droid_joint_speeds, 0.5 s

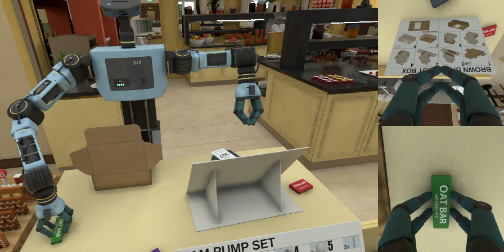R joints 52 42 -80 69 68 -66 -71, 504 -286 815, 0 0 -100, -19 98 0, 32, tips 18 -24 131, 19 25 131, -19 24 131, -19 -24 131. L joints 67 92 -57 114 87 -80 -67, 457 421 1150, 35 0 -94, -1 100 -1, 0, tips 18 7 131, 19 -6 130, -19 -6 130, -19 7 131. Torso joints 810. Base. Camera 1149 113 1491, -89 12 -44, 15 99 -3

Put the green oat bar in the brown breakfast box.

[0.01, 0.02, 0.01, 0.04, 0.00, -0.02, 0.01, 0.88, 0.000, 0.022, -0.009, 0.000, -0.033, -0.012, 0.000, -0.033, -0.010, 0.000, 0.032, -0.010, 0.00, 0.00, 0.01, 0.00, 0.00, -0.01, 0.00, 1.00, 0.000, 0.000, 0.000, 0.000, 0.000, 0.000, 0.000, 0.000, 0.000, 0.000, 0.000, 0.000, 0.000, 0.000, 0.000, 0.000]
